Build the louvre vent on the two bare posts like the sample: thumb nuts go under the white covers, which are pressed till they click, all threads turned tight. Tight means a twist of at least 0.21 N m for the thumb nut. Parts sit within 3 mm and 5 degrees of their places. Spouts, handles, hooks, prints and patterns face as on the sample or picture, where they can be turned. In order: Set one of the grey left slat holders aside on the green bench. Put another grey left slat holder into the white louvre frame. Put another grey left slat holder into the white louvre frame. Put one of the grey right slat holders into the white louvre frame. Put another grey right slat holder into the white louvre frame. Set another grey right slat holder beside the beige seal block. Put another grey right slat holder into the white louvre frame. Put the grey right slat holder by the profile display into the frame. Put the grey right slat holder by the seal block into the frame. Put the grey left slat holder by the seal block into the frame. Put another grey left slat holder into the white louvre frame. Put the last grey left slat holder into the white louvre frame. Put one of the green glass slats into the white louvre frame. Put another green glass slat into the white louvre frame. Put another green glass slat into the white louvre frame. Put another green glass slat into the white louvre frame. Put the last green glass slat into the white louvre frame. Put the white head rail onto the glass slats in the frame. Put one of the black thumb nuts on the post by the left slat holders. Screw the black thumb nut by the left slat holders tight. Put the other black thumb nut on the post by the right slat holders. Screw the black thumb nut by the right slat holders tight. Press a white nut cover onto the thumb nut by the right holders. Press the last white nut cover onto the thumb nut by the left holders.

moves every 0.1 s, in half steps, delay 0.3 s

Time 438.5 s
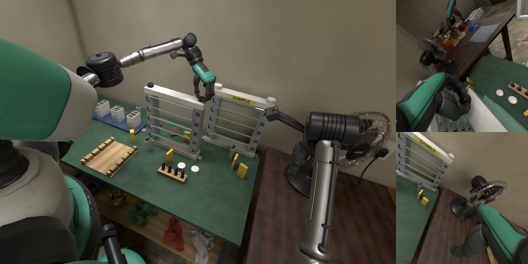C538 R572593337502600499564499577066t515506625i523587626m506587626r490540566l479539560e535597255 L511599433501600501425500567022t516472624i524435625m507435625r490458556l478458551e427567408

hold
Lt498486496i498507498r500499500
hold
hold
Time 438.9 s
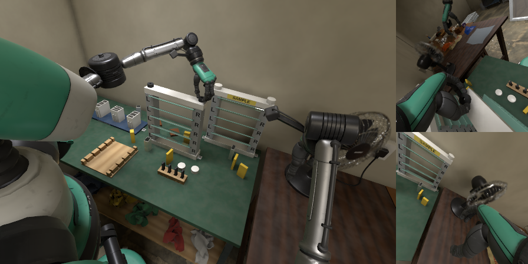C538 R572593337502600499564499577066t515506625i523587626m506587626r490540566l479539560e535597255 L511599433501600501428500569022t516471624i524434625m507435625r490458556l478458551e428568407

L503498497499486503500t498492498i499504499m500503499
L503496497499468503500t500499500i500501500m500501500
L501496497499440503500t500501500i500499500m500499500r500501500
L501498497499414503500t501501500i501498500m500498500
L501498496498402501500t501501500i500497500m500497500e418488515
